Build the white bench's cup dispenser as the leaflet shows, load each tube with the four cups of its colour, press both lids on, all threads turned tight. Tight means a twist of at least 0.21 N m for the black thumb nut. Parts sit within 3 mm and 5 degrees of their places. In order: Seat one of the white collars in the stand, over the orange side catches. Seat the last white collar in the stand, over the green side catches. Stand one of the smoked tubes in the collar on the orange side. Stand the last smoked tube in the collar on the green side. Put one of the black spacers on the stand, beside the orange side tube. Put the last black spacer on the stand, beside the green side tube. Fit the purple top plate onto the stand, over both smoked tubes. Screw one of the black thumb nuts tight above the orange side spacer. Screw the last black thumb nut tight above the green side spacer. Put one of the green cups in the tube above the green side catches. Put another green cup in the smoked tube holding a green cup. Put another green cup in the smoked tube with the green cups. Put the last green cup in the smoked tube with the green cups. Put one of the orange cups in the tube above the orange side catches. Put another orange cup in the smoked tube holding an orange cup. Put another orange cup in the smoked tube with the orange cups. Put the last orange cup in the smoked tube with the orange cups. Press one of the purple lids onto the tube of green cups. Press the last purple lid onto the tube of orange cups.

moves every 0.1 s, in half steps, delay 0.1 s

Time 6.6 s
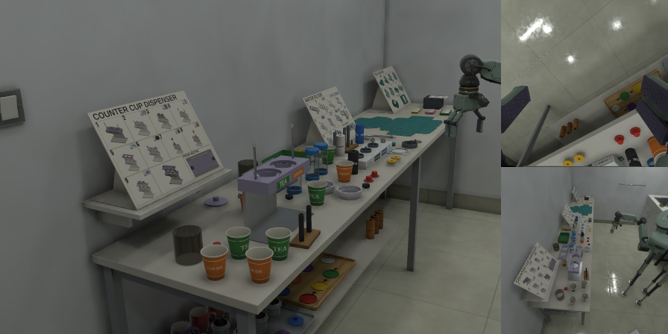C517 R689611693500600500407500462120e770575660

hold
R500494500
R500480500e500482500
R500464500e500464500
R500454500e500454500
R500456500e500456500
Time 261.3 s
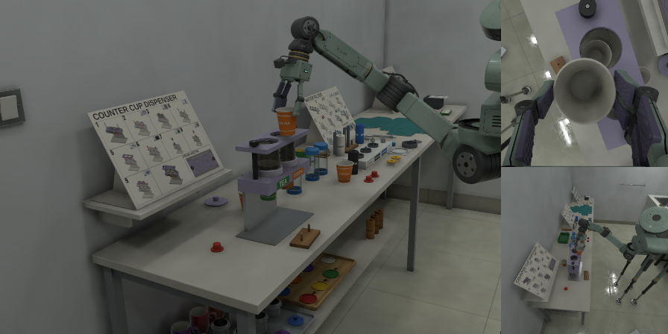C517 R527570635475595481439500579068e615565654

R487538573502498501500
R492556540
R496568516
R497560501
R500542500
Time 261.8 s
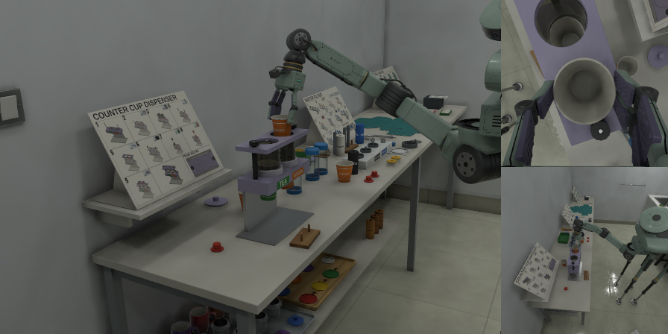C517 R524579650476595481438500578068e615571658

R501520498
hold
R500500500
hold
R500500500500500500516
hold
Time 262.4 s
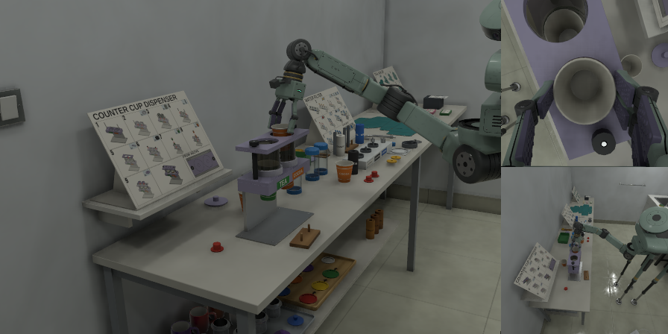C517 R524587650476595481438499579068e617575660

hold
hold
hold
hold
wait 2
R509486504501500498500
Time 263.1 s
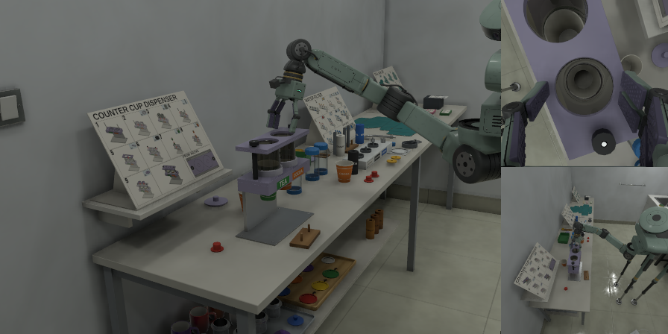C517 R524587650476595481438499579084e617575660

R523470507502500496500
R549460514505498493500
R572462519508498490506e548458505
R590480522508496490500e569470516
R598504525506496490500e579492524
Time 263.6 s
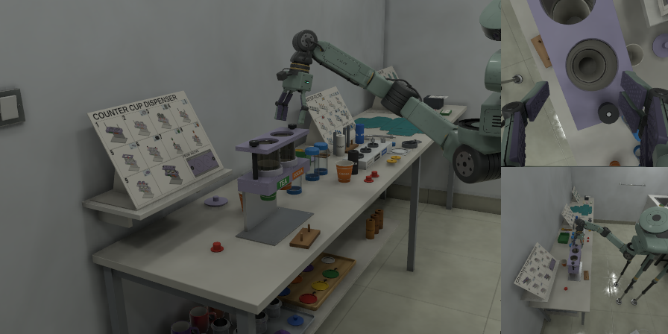C517 R531581652479596484438500578084e622569660

R593528526503498493500e593498526
R591544525502498494500e602506525
R590552522502498494500
R588558523e595522517
R583562524e600516509
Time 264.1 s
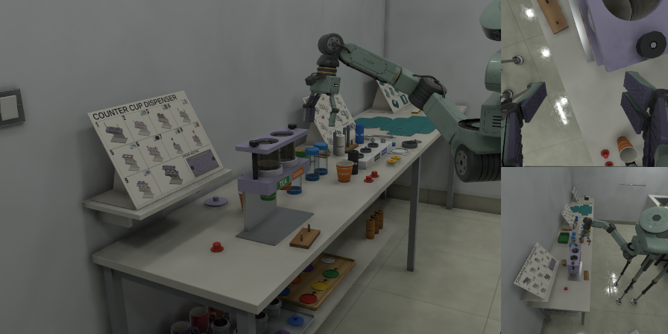C517 R558587659485598489436499577090e647570667

R582562521500500496500
R579562519502500496500
R578566521502498496500e588514491
R580568522502498494500e589508485
R580564522505498493500
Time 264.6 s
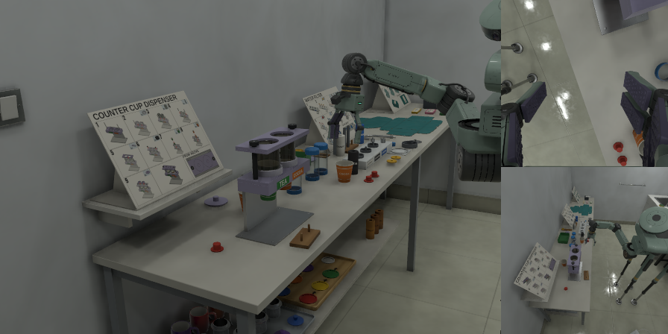C517 R579604665488599490435499576090e671575667

R576564521506496490500
R571564521510496487500
R554550516511496485500
R535534510510496487500
R516516504
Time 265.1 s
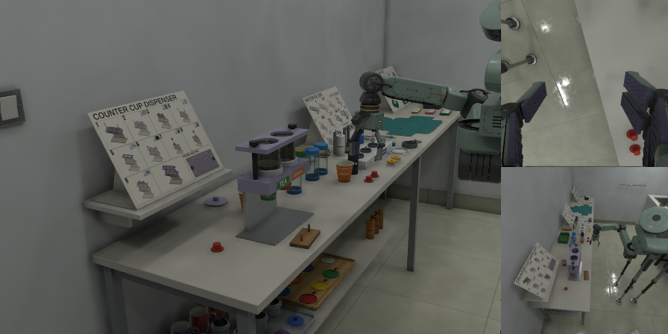C517 R597619670495600496433500575090e688580664

R504506502503500497500
R500500500
hold
B501500500
B506496500
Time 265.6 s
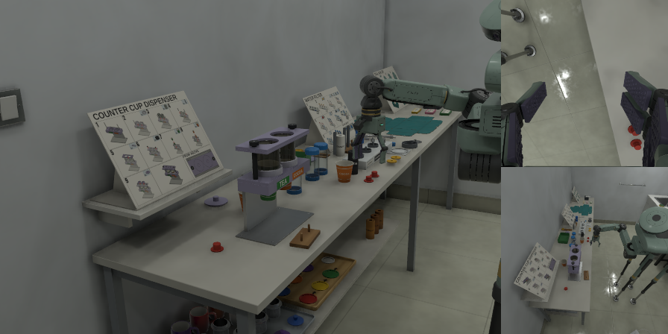C517 R600622671500600500433500574090e688580664

B514490500
B524483500
B533476499
B542470499
B548465499
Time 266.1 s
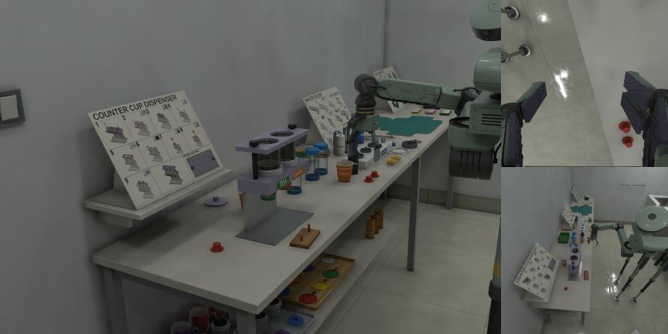C517 R596622681500600500433500574090e684580674

B552462500
B553461500
B554461499
B553463499
B550465499
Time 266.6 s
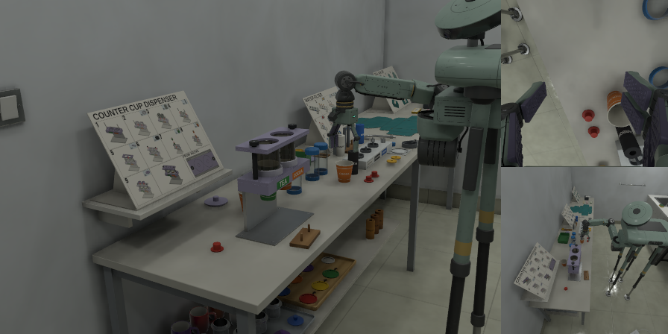C517 R583622712500600500433500574090e671580705

B544469500
B535474500
B527480500
B517487499
B508495500
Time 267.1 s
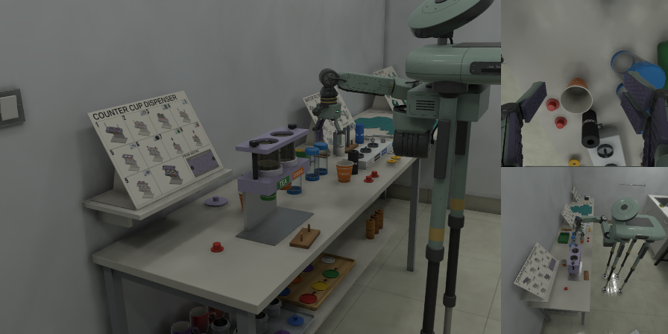C517 R573622737500600500433500574090e661580730

hold
hold
hold
hold
hold
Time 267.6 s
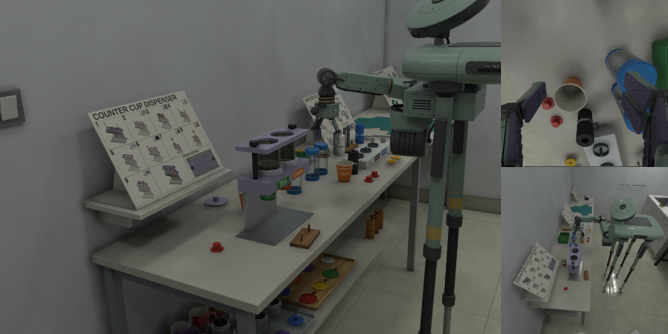C517 R572622739500600500433500574090e660580732

hold
R519514506e523484486
R538532513e542484476
R553544518
R558550517500498500500
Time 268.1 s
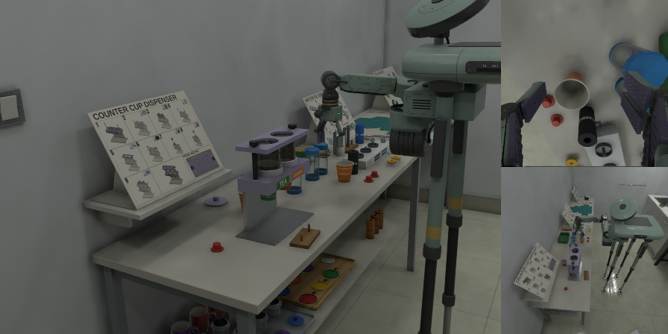C517 R576625741500600500433500574090e664578729

R563552522
R564552522
R545544516
R522536509
R507520503500500500500
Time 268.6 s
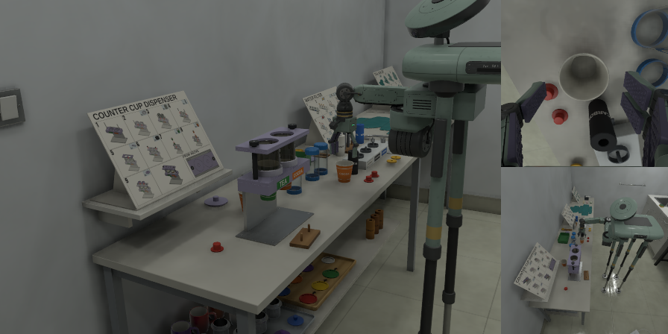C517 R591639746500600500432500574090e678586724

hold
R500500500
R498500499
hold
hold
R501500498
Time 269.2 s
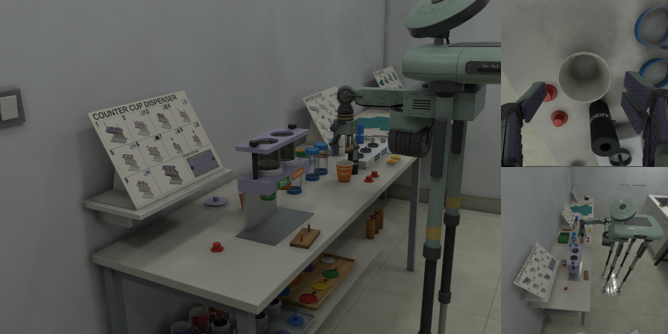C517 R592641746500600500432500574090e679588724

hold
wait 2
R498518499
R496538498500498500500
R496542498
R498534499
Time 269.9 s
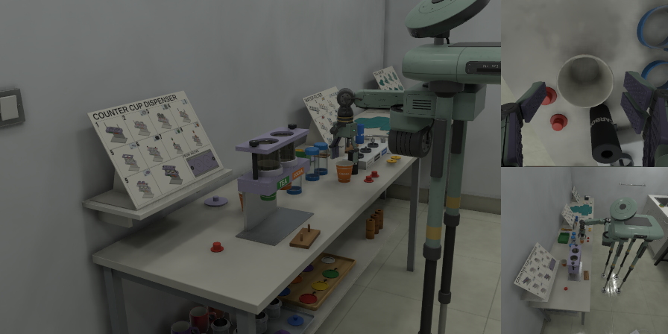C517 R591645746500600500432500573090e679589724

R500518500
hold
R500500500
R500500500500500500471
hold
hold
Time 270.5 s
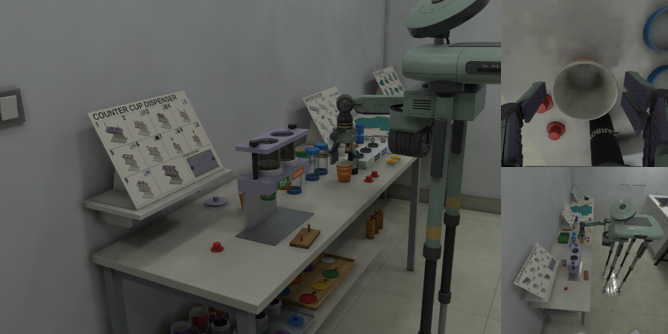C517 R591649745500600500432500573090e679592724

hold
hold
hold
hold
hold
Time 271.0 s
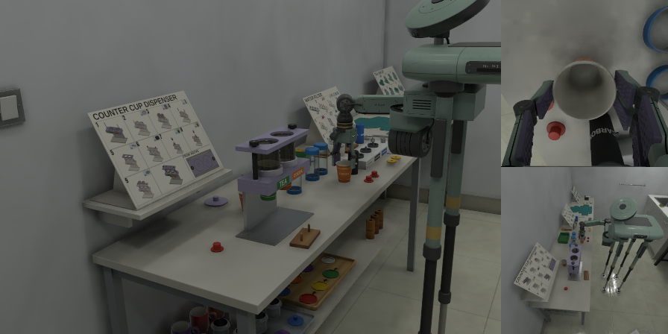C517 R591649745500600500432500573068e679592724

hold
hold
R500502500500500500505
hold
hold
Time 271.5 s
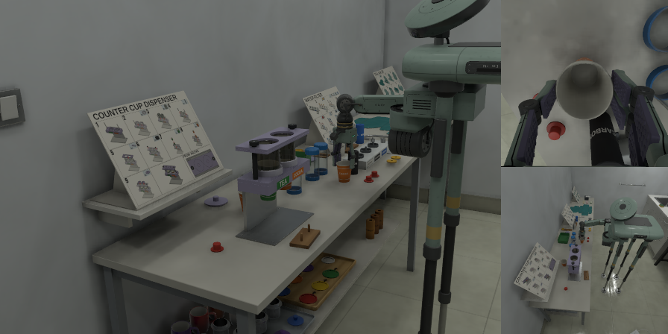C517 R591649745500600500432500573063e679592724

hold
hold
hold
R498478499
R493456495500500500497
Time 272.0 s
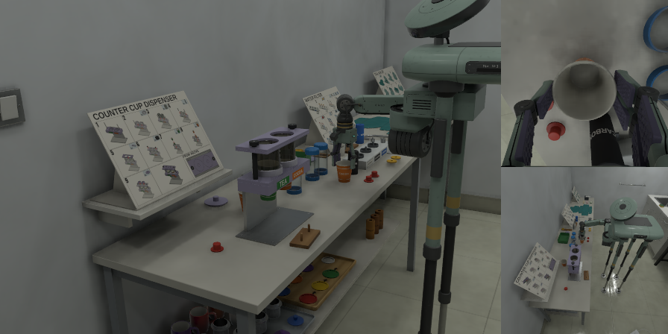C517 R591649745500600500432500573069e679592724

R475438481500500500496
R456432465500500500509
R443428455500498500500
R439426453
R437424452498498499500
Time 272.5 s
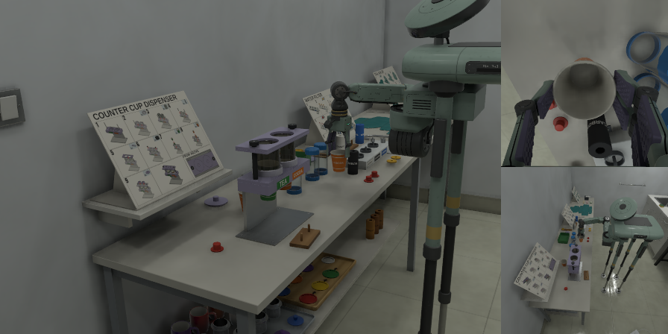C517 R583634739500600501431499573068e672583727

R439424453498498499500
R436422450
R436424450500498500500
R438426451500496500500
R438426451
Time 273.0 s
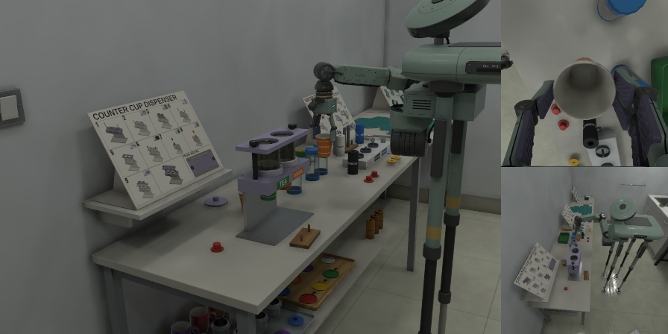C517 R566613726500600500430500571068e655569730

R436424450
R439426449499498502500
R439428444e418476499
R438430442500498500500e413480496
R438434440500498500500e415474486
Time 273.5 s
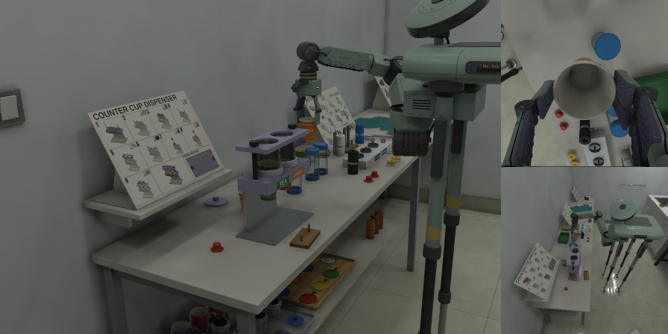C517 R550593712500600500429500570068e635558729

R438436435500498500500e411480485
R439440432e411482480
R441446428500498500500e415474471
R444452421e413486470
R446460415499498502500e414488467
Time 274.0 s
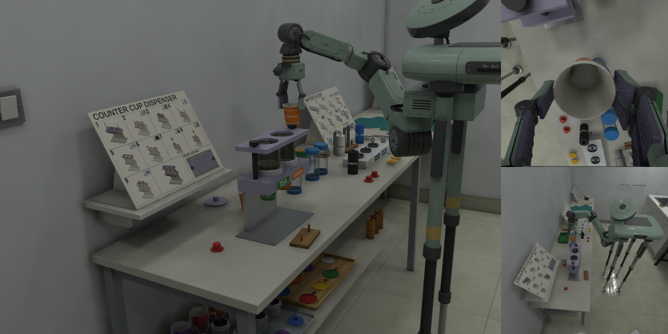C517 R534577695500600500427500569068e612551724

R448472407e417490461
R455482404500498500500e422492459
R462490398e422500459
R468494398e429502458
R484500398499498502500e443502461
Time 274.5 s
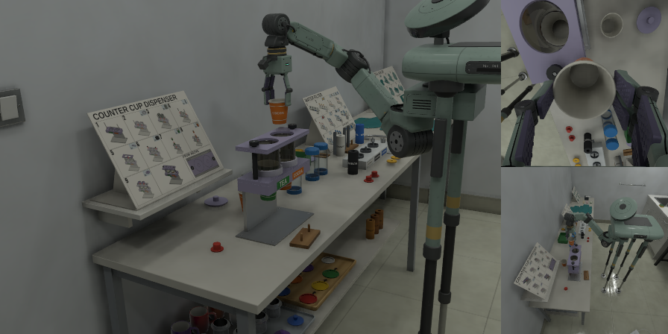C517 R523570673501600500426500568068e590549713

R501506408e460502471
R521512433e483502489
R531516461
R523510486
R508504497
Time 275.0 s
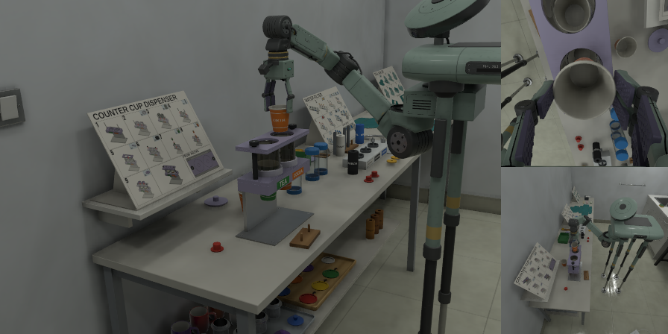C517 R523571650500600501426500567068e581549707

hold
hold
R499514502
R498530504
R498540506
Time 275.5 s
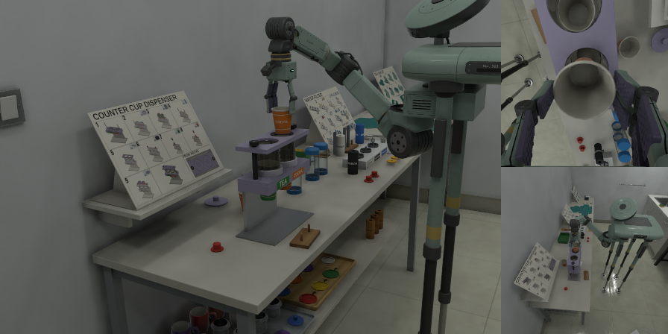C517 R524573649500600500426500567068e582550708

R497544503
R499544502
R500544500
R500538500
R500530500
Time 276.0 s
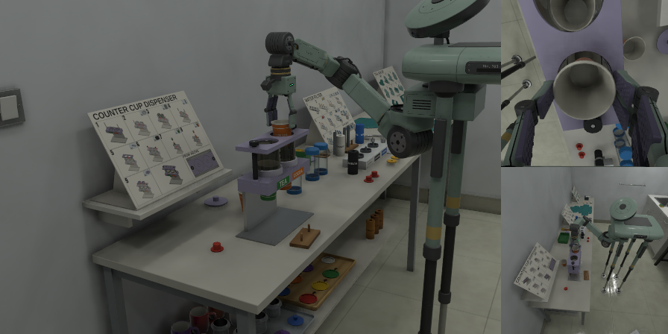C517 R524584650500600500426500567068e581554712

R500518500
hold
hold
hold
R501500503
hold
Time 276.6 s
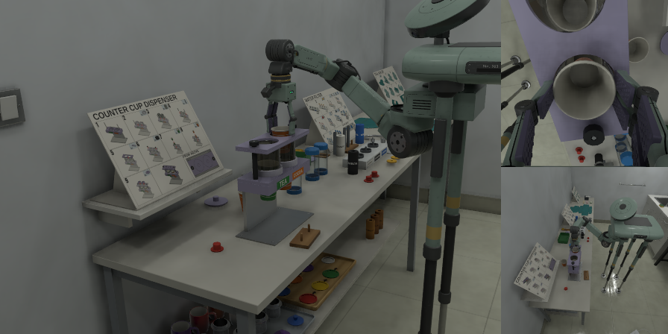C517 R524588650500600500426500567068e581556713

R501500503
hold
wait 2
R499500497
R499500497499498502500
hold
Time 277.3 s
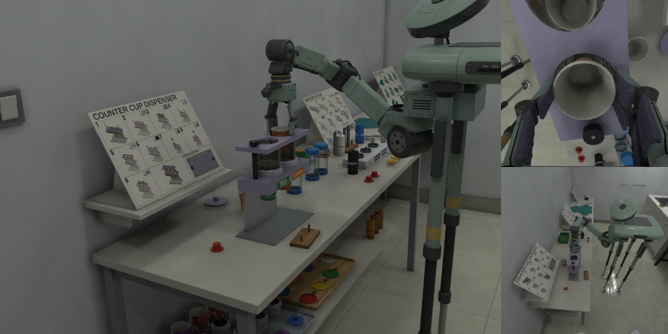C517 R524589650500600500426500567068e582556714

R500500500500500500500
hold
hold
R500500500500500500516
hold
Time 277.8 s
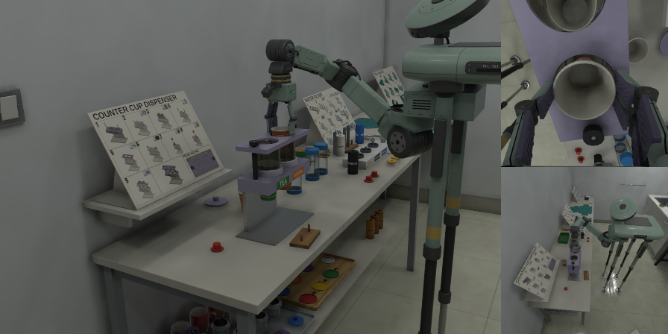C517 R524589650499600500425500567068e582556714

hold
hold
hold
hold
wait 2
R488490508
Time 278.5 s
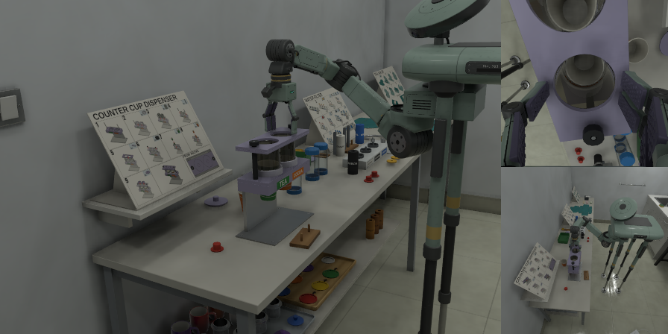C517 R524589650499600500425500567084e582556714

R475480518497500501500
R451480536497498503500
R429488551496498505506
R415494560493498506500
R413498564493498506500
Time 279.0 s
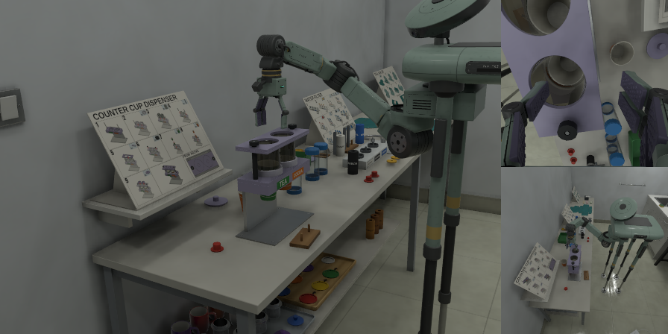C517 R514585657498600497425500566084e579558713

R419516560492498508500
R433542552492498510500
R460574540492496510500
R485596526492496510500
R499610519491496511500
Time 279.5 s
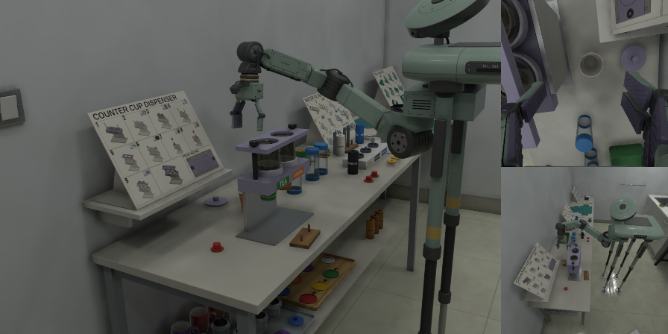C517 R496593671493599489423501564090e575566715

R504608517489498511500
R506610518490498509500
R506606518490496509500
R506604518488496508500
R505594515491498507500
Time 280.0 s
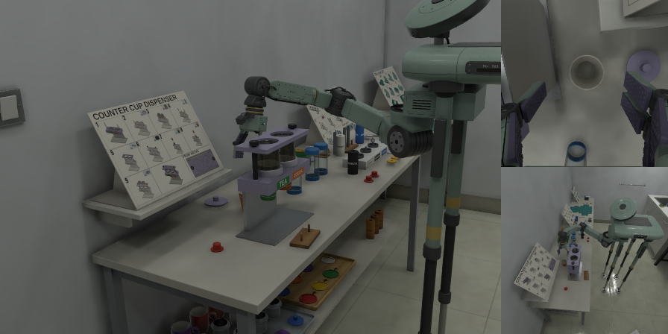C517 R496622676485597481421500562090e583586728

R500572504494498504500
R499550497497498503500
R496524498
R499508502
hold
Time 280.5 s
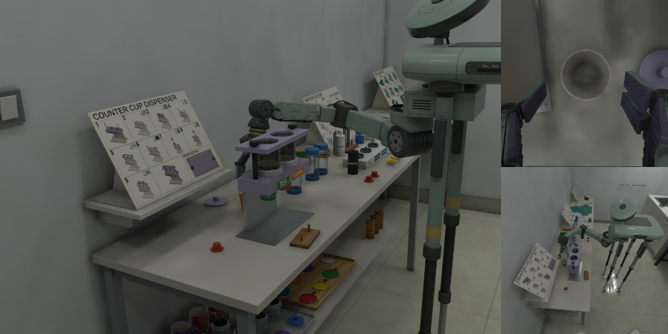C517 R497638677481595475420500560090e588597732

hold
R495512496
R491526490
R488540486
R489544489
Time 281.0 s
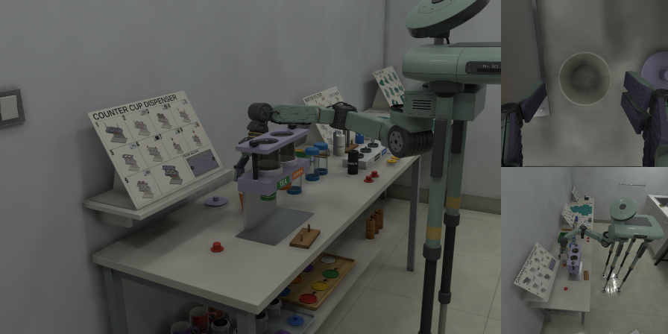C517 R495642676481595475420500560090e587598731

R491538490
R494526493
R497512497
hold
R500500500
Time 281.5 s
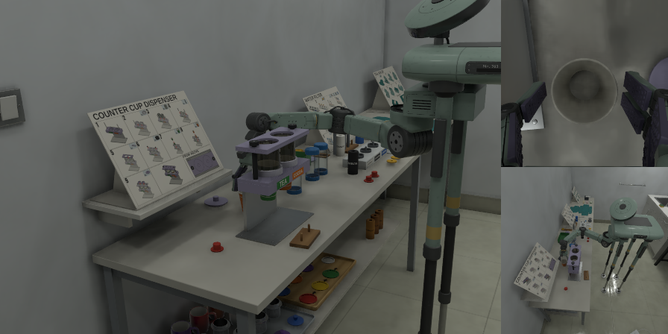C517 R494649674481595475420500560090e585602730

R500500500500500500471
hold
hold
hold
hold
hold
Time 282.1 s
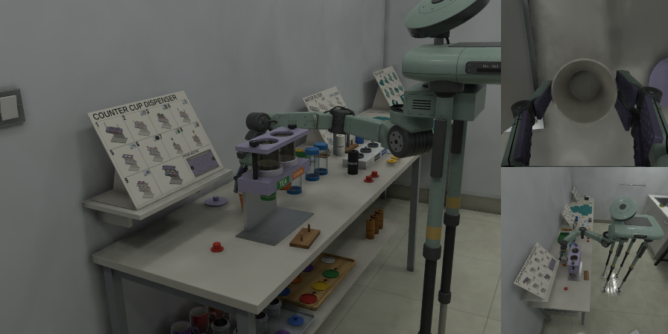C517 R494649674481595475420500560072e585602730

hold
hold
hold
hold
R500502500500500500505
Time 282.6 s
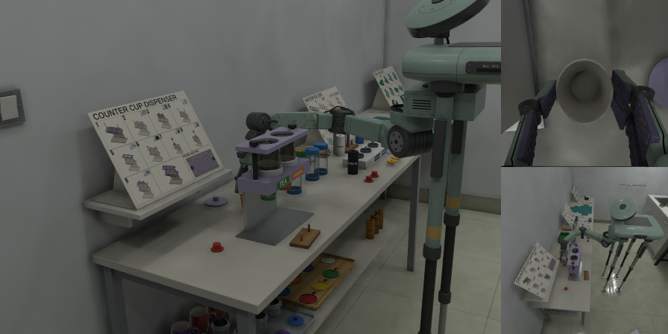C517 R494649674481595475420500560063e585602730

hold
hold
hold
hold
hold
R504478506
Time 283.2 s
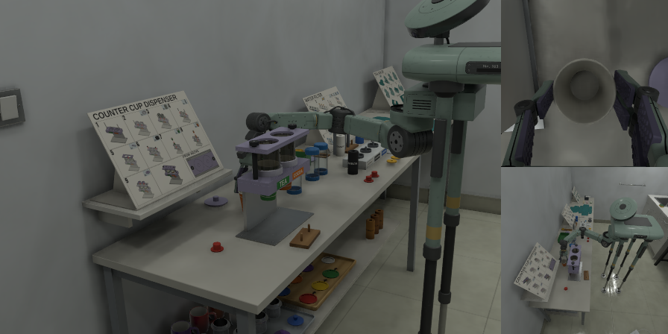C517 R494649674481595475420500560069e585602730

R509454510
R512426512
R513406510
R511392505
R507388499500498500500
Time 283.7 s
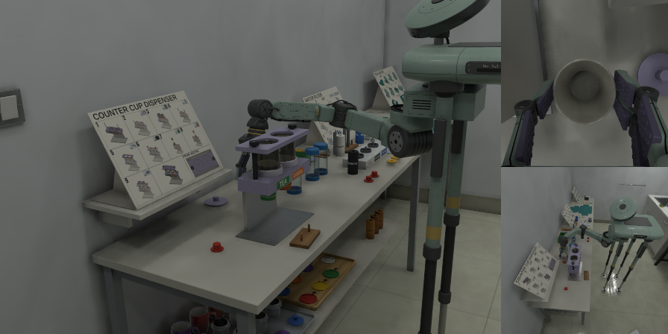C517 R496635676481595475420500560069e587595731

R507388494
R507388494500496500500
R507390494e487448479
R507386494e486446477
R511386489501498498500
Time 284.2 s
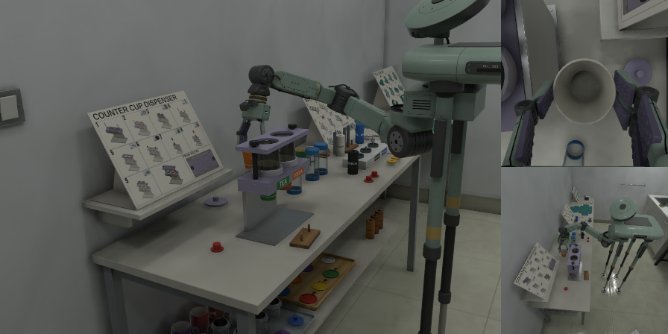C517 R498605675481595475419500559068e585580727

R517390485501496498500
R525396476500496500500
R533402466
R548420451500496500500
R561446436
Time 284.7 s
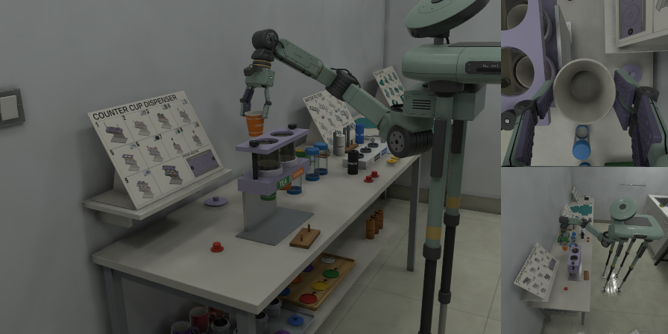C517 R504577670482595474418500557069e584565721

R571474428500496500500
R574496425500496500500
R559522440498496499500
R542544457
R519564480
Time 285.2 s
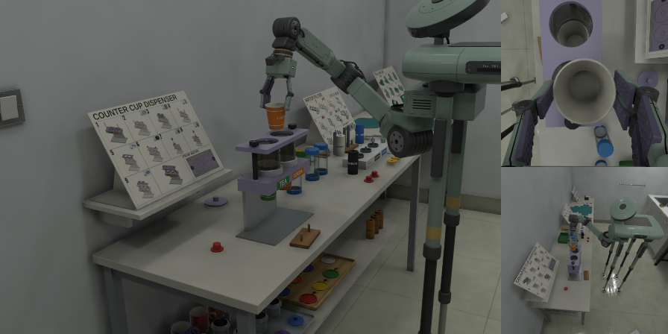C517 R521571652482595474416499554069e589560720

R508572492
R500560500
R500542500
R500522500
hold
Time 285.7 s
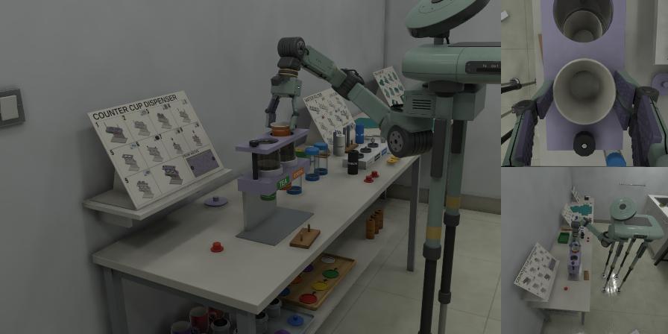C517 R524586650483595473416500554069e590567725

hold
R500500500
hold
R501500503
hold
R501500503
hold
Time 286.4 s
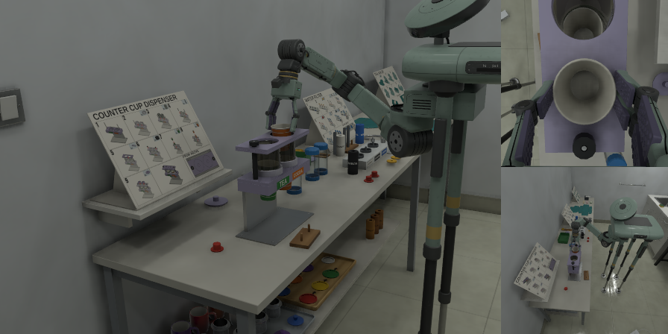C517 R524587650483595473416500554069e590568726

hold
hold
R500500500500500500515
hold
hold
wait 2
